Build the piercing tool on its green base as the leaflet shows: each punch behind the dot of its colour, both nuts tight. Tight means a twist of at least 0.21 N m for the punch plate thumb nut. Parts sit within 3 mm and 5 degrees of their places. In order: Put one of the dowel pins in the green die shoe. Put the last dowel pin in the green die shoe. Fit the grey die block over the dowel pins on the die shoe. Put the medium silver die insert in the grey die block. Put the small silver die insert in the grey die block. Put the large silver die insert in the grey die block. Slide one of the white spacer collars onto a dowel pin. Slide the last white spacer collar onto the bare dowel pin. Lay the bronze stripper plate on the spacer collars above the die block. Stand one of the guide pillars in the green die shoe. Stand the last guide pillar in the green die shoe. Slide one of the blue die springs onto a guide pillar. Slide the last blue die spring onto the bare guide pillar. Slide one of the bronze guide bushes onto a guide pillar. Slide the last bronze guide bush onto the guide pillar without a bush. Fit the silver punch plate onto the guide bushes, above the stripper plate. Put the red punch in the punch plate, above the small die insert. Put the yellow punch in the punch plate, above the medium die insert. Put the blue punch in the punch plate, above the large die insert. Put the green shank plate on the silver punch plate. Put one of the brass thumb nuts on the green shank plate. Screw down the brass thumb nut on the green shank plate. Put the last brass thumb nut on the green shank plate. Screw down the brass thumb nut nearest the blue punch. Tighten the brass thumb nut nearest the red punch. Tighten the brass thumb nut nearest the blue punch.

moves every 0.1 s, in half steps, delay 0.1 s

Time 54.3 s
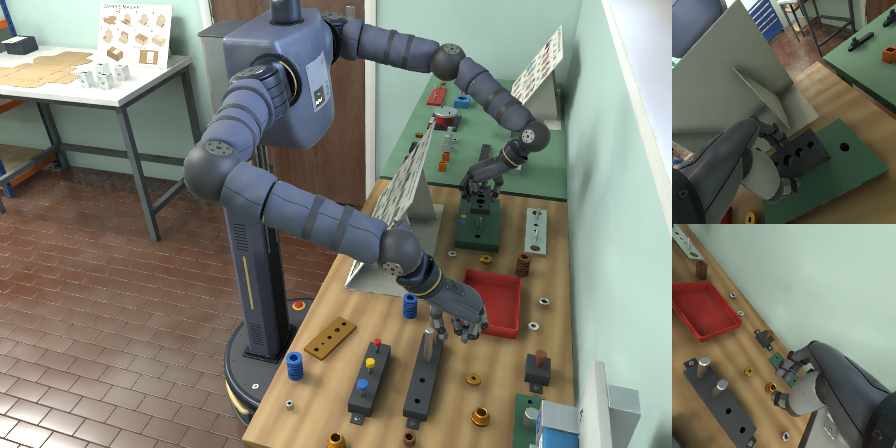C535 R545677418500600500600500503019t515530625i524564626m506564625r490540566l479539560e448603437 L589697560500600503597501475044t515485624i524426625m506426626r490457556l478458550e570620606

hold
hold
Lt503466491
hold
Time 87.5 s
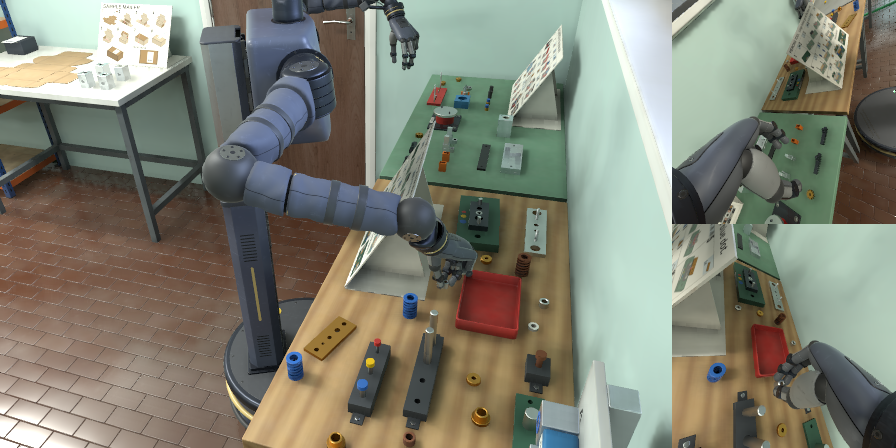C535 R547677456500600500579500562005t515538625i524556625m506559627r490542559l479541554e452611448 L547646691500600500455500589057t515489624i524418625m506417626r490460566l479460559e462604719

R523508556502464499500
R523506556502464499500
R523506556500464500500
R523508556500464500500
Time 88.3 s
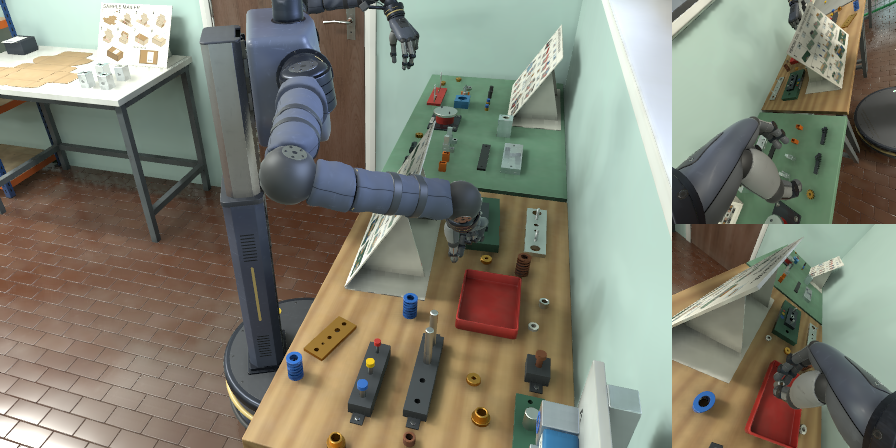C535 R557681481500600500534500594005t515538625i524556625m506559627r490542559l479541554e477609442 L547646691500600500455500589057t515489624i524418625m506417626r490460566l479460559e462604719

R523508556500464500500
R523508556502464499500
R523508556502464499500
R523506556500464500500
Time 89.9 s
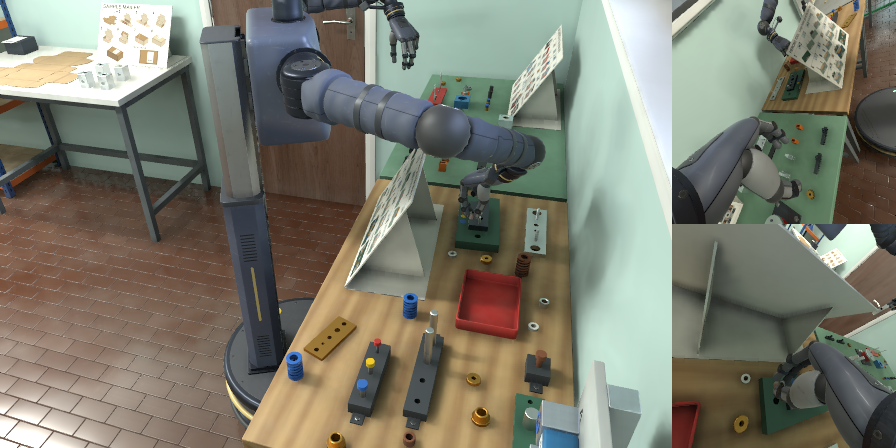C535 R578688531500600501430499572005t515538625i524556625m506559627r490542559l479541554e543605469 L548646691500600500455500589057t515489624i524418625m506417626r490460566l479460559e462604719

R523508556500464500500
R523506558500464500500e548508577
R523506556499464498500e545504580
R523506556499462498500
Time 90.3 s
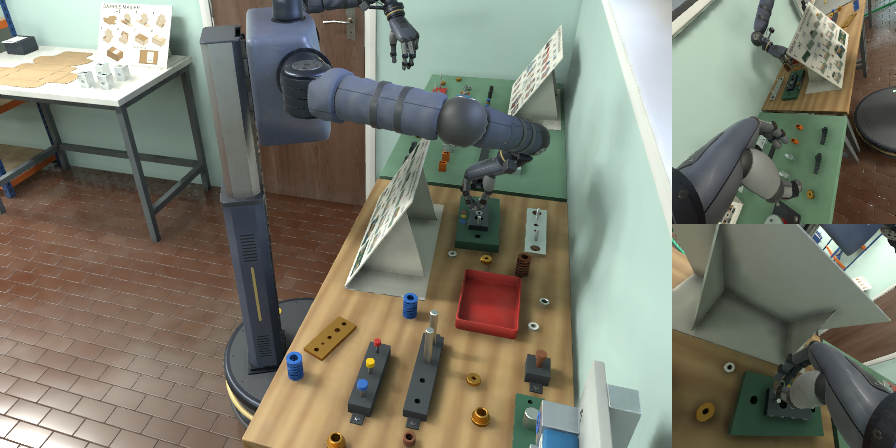C535 R583689543500600501413500549005t515538625i524556625m506559627r490542559l479541554e554608484 L547646691500600500455500589057t515489624i524418625m506417626r490460566l479460559e462604719

R523508556500462500500
R523508556500464500500
R523510556499464498500
R523512556499464498500
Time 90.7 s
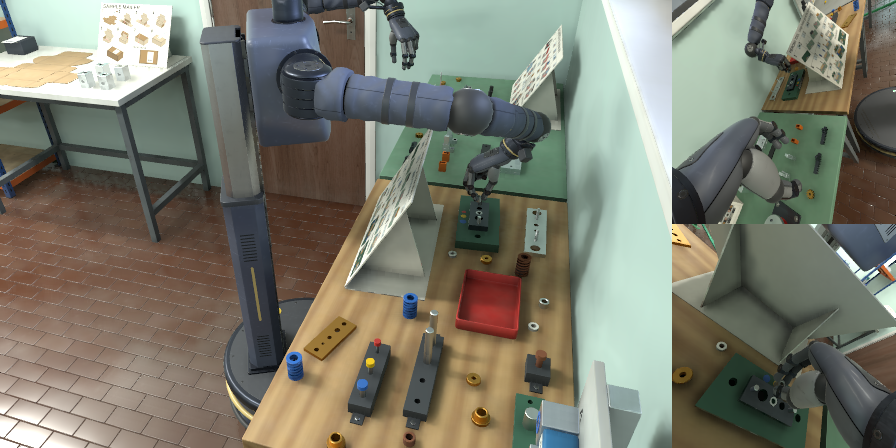C535 R588691556500600501403500523005t515538625i524556625m506559627r490542559l479541554e561611502 L547646691500600500455500589057t515489624i524418625m506417626r490460566l479460559e462604719

R519528553500468500500r500500499
R519544544500472500500e503534594
R511548526499482498500l500500499
R503538509
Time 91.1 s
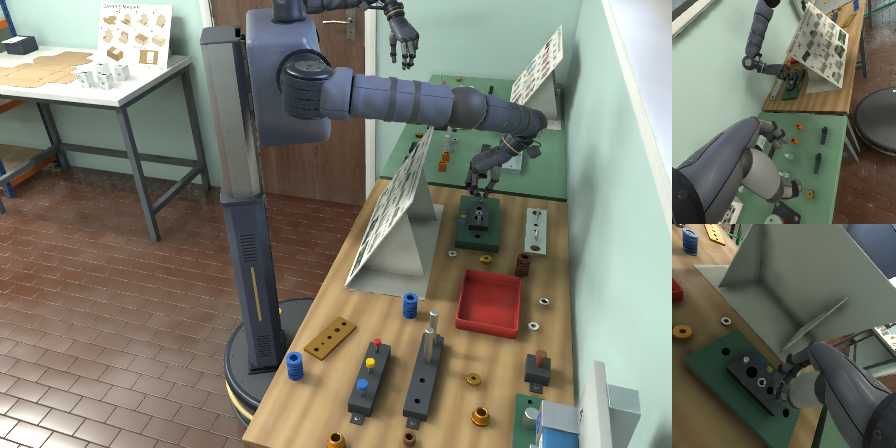C535 R592698566500600501400500500005t515538625i524556625m506559627r490542559l479541553e563617523 L547646691500600500455500589057t515489624i524418625m506417626r490460566l479460559e462605719

R500522500499498498500
R499508498
R500502500
hold
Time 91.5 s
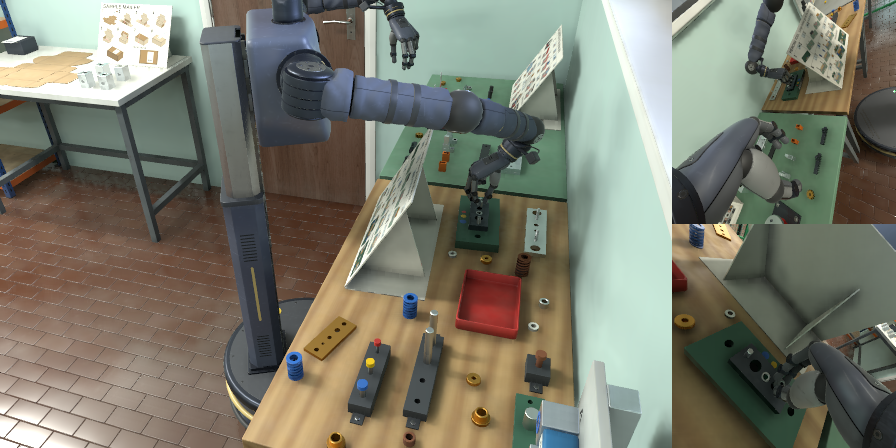C535 R592703567500600500400500498005t515538625i524556625m506559627r490542558l478541553e563621527 L547646691500600500455500589057t515489624i524418625m506417626r490460566l479460559e462605719

hold
hold
hold
hold
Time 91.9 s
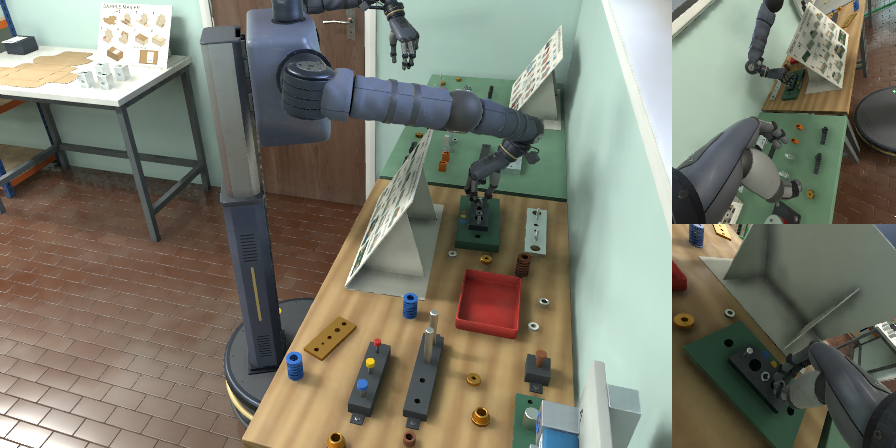C535 R592703567501600500400501498005t515538625i524556625m506559627r490542558l478541553e563621527 L547646691500600500455500589057t515489624i524418625m506417626r490460566l479460559e462605719

hold
R499500498
hold
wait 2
R497502499501500502500
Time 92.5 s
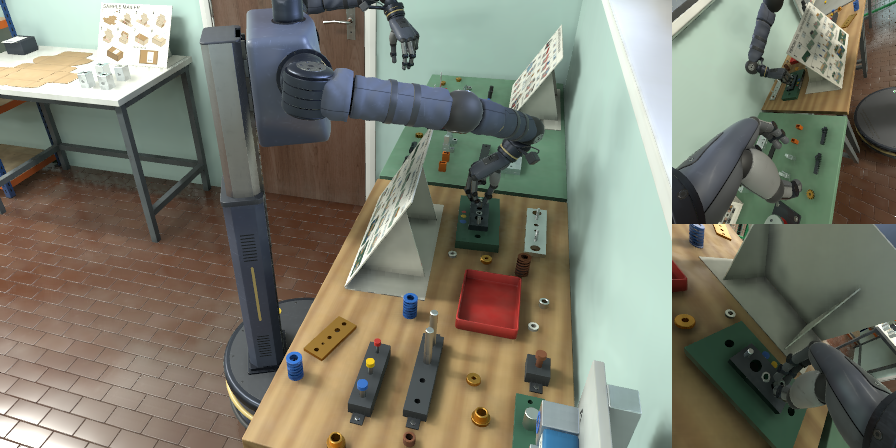C535 R592703567501600500400501498005t515538625i524556625m506559627r490542558l478541553e563621527 L547646691500600500455500589057t515489624i524418625m506417626r490460566l479460559e462605719

R497504499
R497508499
R500508500
R500508500
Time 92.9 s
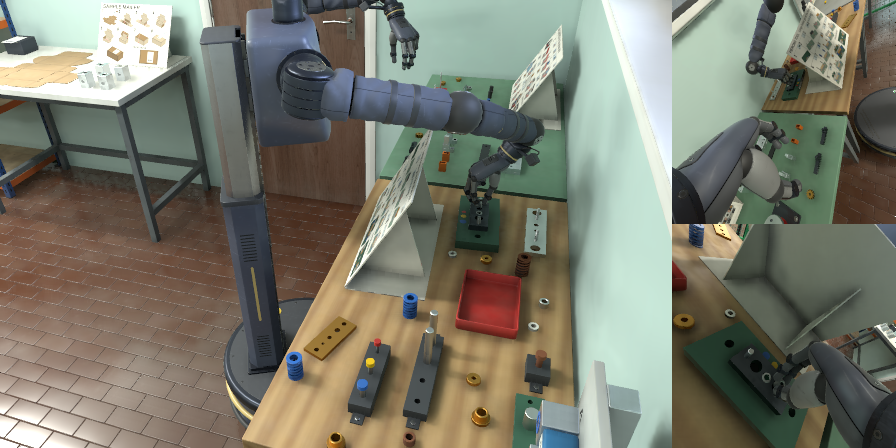C535 R592704566500600500400500498005t515538625i524556625m506559627r490542558l478541553e563622527 L547646691500600500455500589057t515489624i524418625m506417626r490460566l479460559e462605719

R498508501
hold
hold
R500502500
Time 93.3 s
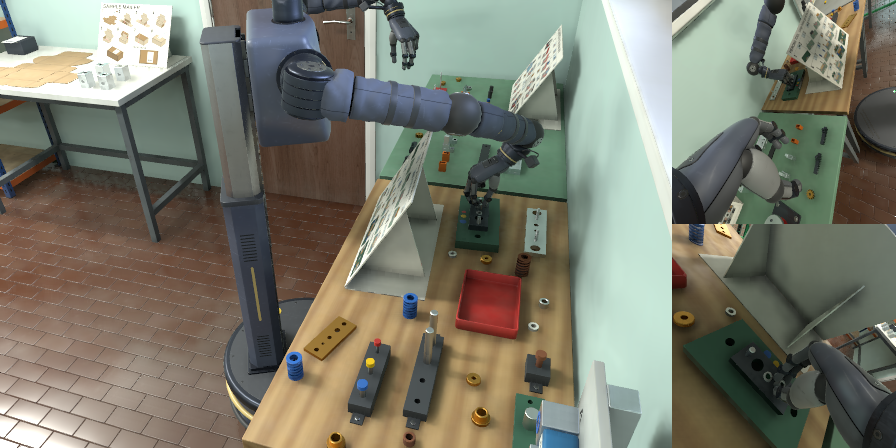C535 R592705566500600500400500498005t515537625i524556625m506558626r490542558l478541553e562623528 L547646691500600500455500589057t515489624i524418625m506417626r490460566l479460559e462605719

hold
hold
R500500500
R498500501
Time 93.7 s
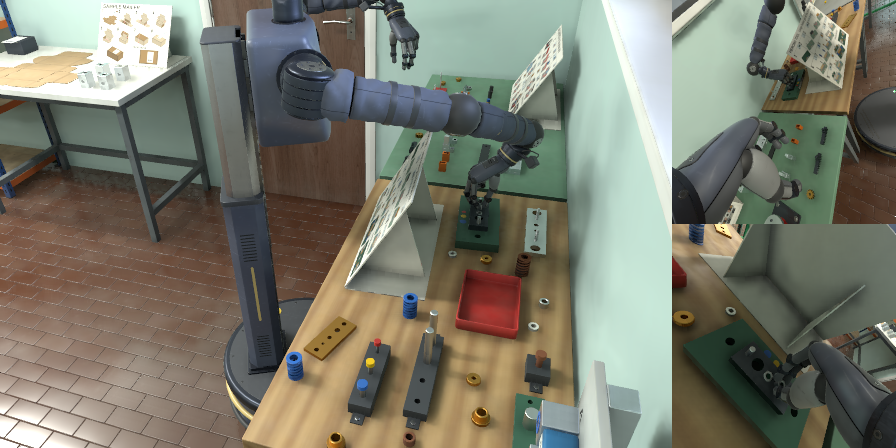C535 R592705567500600500400500498005t515537625i524556625m506559626r490542558l478541553e562623528 L548646691500600500455500589057t515489624i524418625m506417626r490460566l479460559e462605719

R496500499
hold
R497500499
R499500498
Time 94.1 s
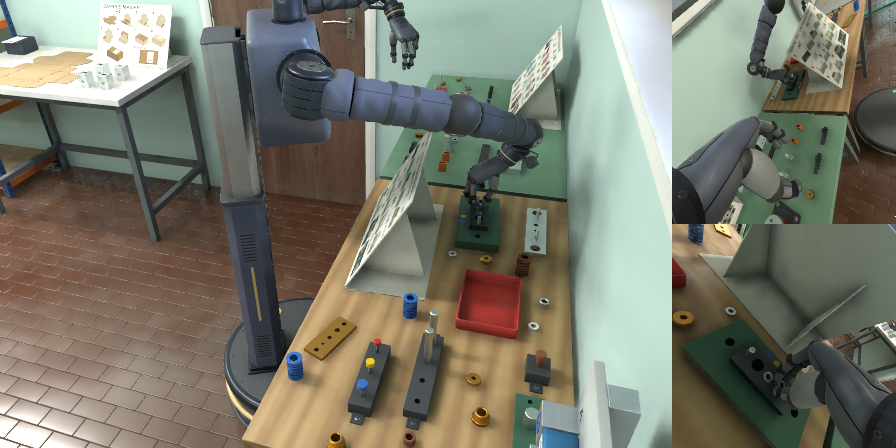C535 R592705566500600500400500498005t515537625i524556625m506558626r490542558l478541553e562623527 L548646691500600500455500589057t515489624i524418625m506417626r490460566l479460559e462605719

hold
R501500497
R502500499
hold
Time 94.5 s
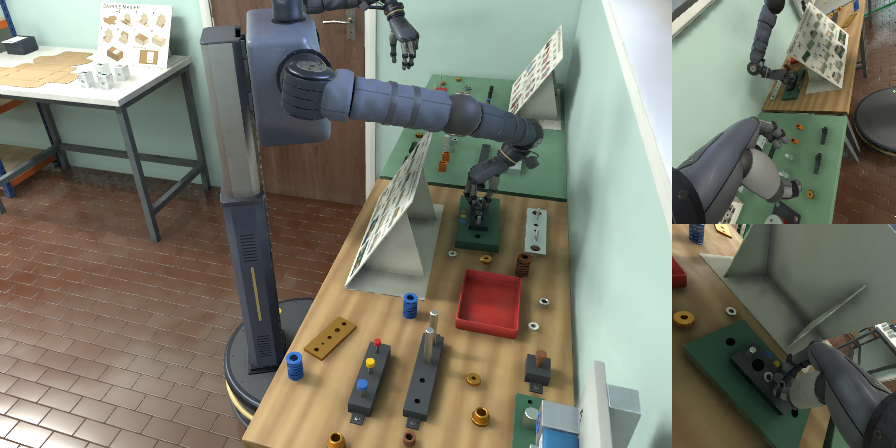C535 R592705566500600500400500498005t514537625i524556625m506558626r490542558l478541553e562623528 L547646691500600500455500589057t515489624i524418625m506417626r490460566l479460559e462605719

R500498500
hold
hold
R498500501
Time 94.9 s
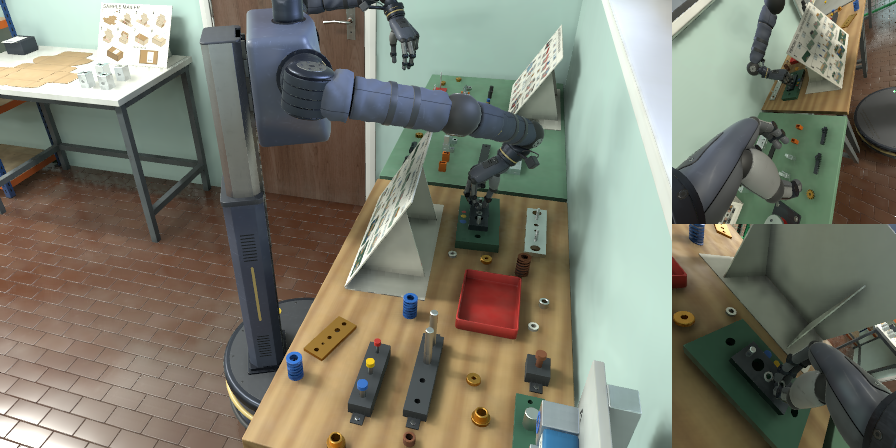C535 R592705566500600500400500498005t514537625i524556625m506558626r490542558l478541553e562623528 L547646691500600500455500589057t515489624i524418625m506417626r490460566l479460559e462605719

hold
hold
R500502500
Rt499508498i499499500m500495498
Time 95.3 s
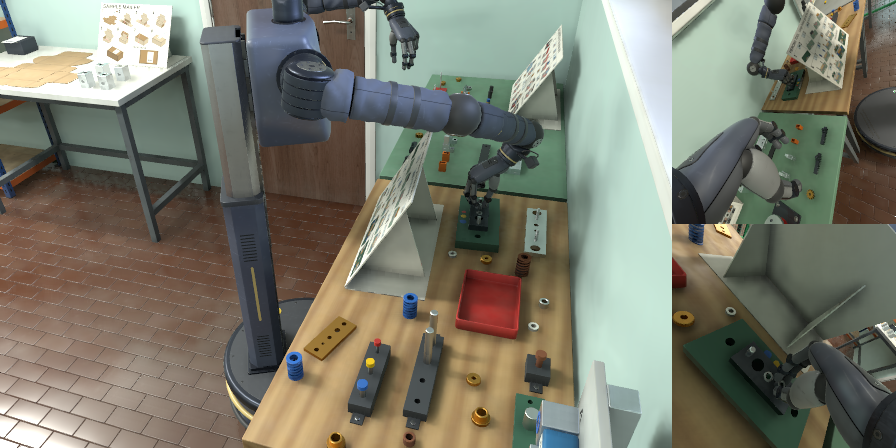C535 R592705566500600500400500498005t514537625i524556625m506558626r490542558l478541553e562623528 L548646691500600500455500589057t515489624i524418625m506417626r490460566l479460559e462605719

Rt500503499i500499500m500498499
Rt500499500i500501500m500501500
Rt500498500i500502500m500502500
Rt500497500i500504500m500503500
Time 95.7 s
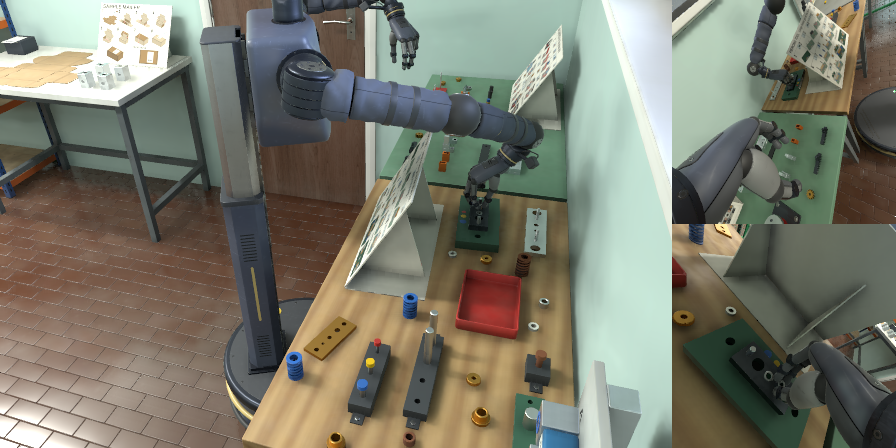C535 R592706566500600500400500498006t514536626i524556625m506559627r490542558l478541553e562623528 L547646691500600500455500589057t515489624i524418625m506417626r490460566l479460559e462605719

Rt500496500i500505500m500504500
Rt500493499i500507500m500506499r500499503l501499502
Rt500495499i500504500m500503499r500499504l500499504
Rr500500504
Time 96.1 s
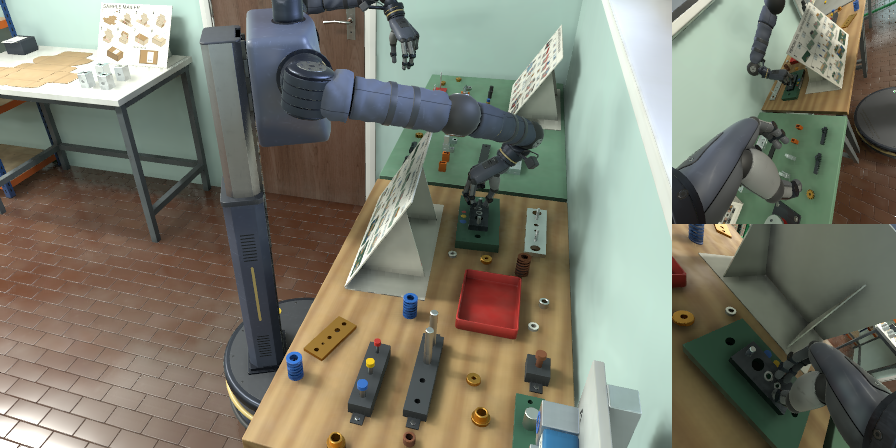C535 R592706567500600500400500498016t514531625i524562625m506564626r490541559l478541553e562623528 L547646691500600500455500589057t515489624i524418625m506417626r490460566l479460559e462605719

Rt501500500m500499500r500501504l500500503
Rr500500502
Rr500500502l501500502
hold
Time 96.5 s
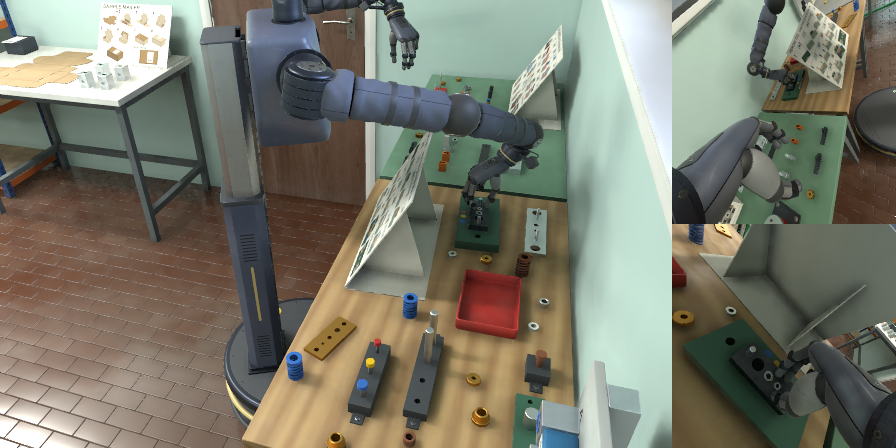C535 R592705567500600500400500498020t515529625i524564625m506564626r490541564l478540558e562623528 L547646691500600500455500589057t515489624i524418625m506417626r490460566l479460559e462605719

Rr500500502
Rr500499501l500499501
R499498498r500499501
R496480495500504500500
R494462487500510500500t500497499i500504500m500503499
R488464470500520500500t500493499i500508500m500507499e505462439
R483476455500528500500i500507500
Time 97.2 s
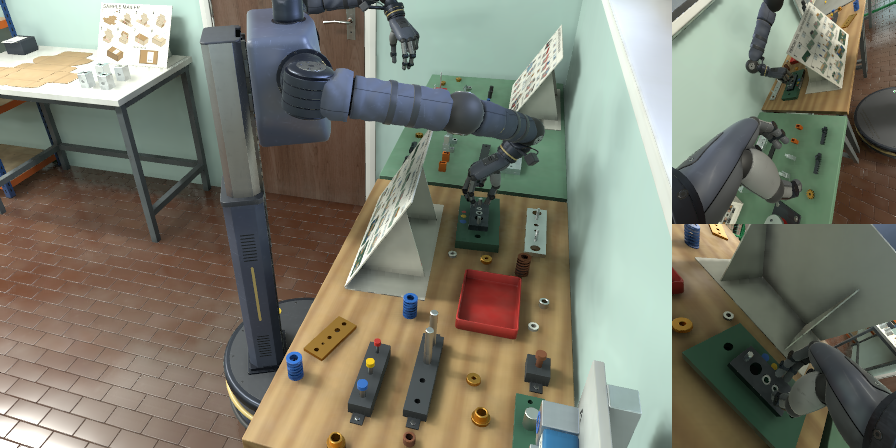C535 R591701565500600500400500502021t515529625i524564625m506565625r490540566l478539559e563620523 L548646691500600500455500589057t515489624i524418625m506417626r490460566l479460559e462605719

R481486447501534502500m500504500
R481494447501536502500
R482496447500536500500
R483498449500536500500
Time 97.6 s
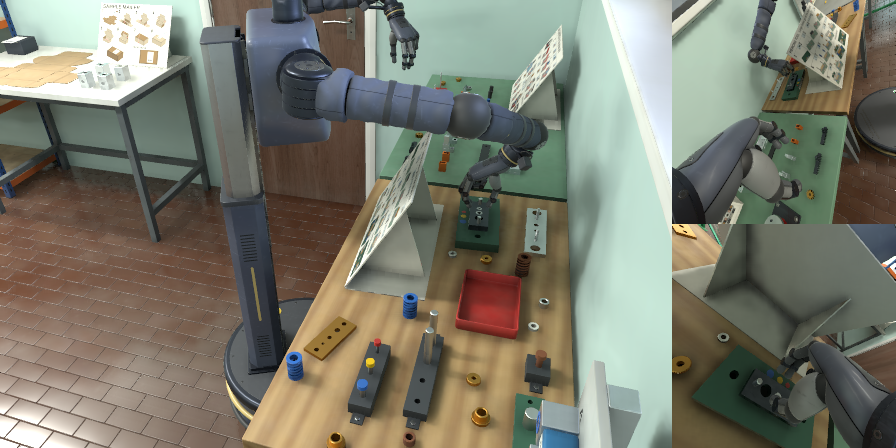C535 R587698555500600500403500526034t515523624i524571625m506571625r490540566l478539559e561615505 L547646691500600500455500589057t515489624i524418625m506417626r490460566l479460559e462604719

R486498450501536502500e475488430
R488498449501536502500e475488437
R491500448500536500500
R492500450500536500500
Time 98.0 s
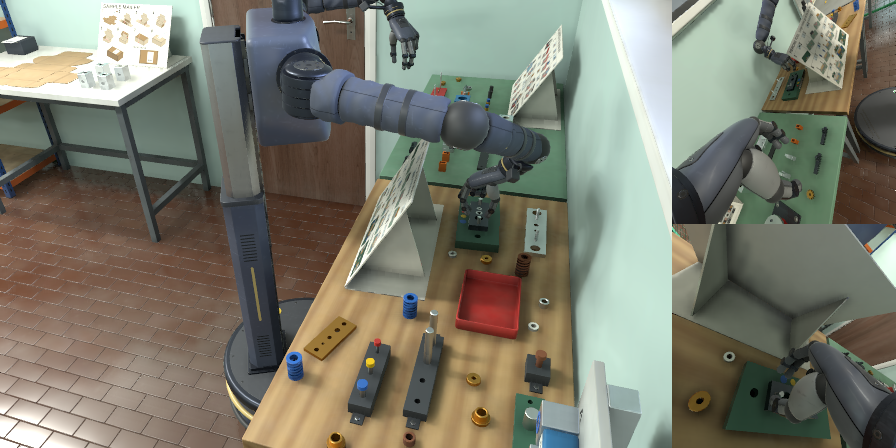C535 R584697543499600500414500551034t515522624i524571625m506571625r490540566l478539559e556612489 L547646691500600500455500589057t515489624i524418625m506417626r490460566l479460559e462604719

R494498451500536500500
R496500451500534500500
R498500450500534500500
R501500451500536500500e467492456
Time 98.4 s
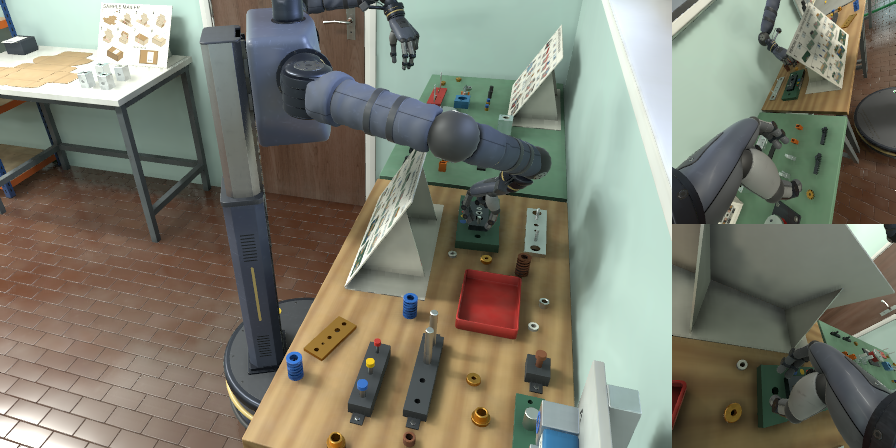C535 R583697532500600500431500573034t515522624i524571625m506571625r490540566l478539559e548612476 L547646691500600500455500589057t515489624i524418625m506417626r490460566l479460559e462604719

R503500453500536500500e463490457
R505500452500536500500e464492461
R508500453500536500500
R510500454500536500500
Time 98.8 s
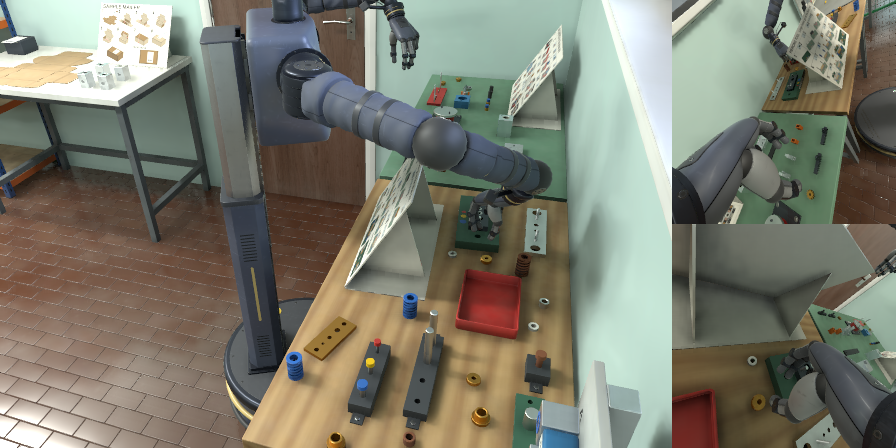C535 R583697522500600500454500589034t515522624i524571625m506571625r490540566l478539559e540610467 L547646691500600500455500589057t515489624i524418625m506417626r490460566l479460559e462604719

R512500454500536500500
R514500453500536500500
R515500455500534500500
R517500456500534500500
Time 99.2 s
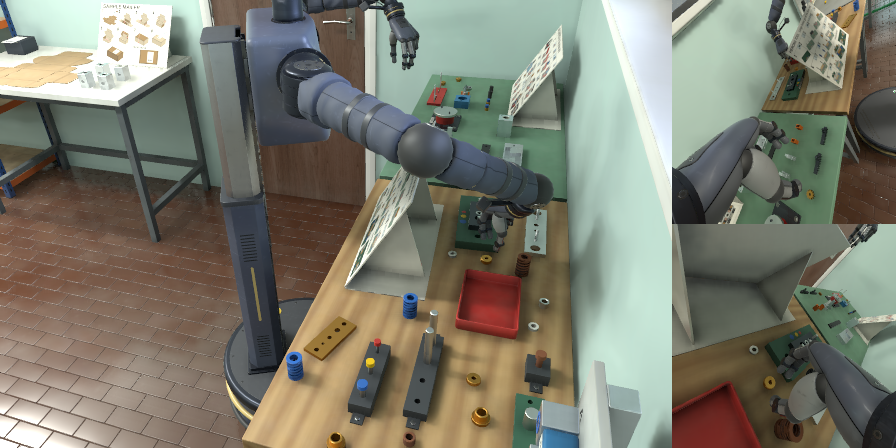C535 R586697511499600500480500598034t515522624i524571625m506571625r490540566l478539559e533610460 L547646691500600500455500589057t515489624i524418625m506417626r490460566l479460559e462604719

R521498455499536498500
R523500455499536498500e480492485
R524500456500536500500
R526498458500536500500
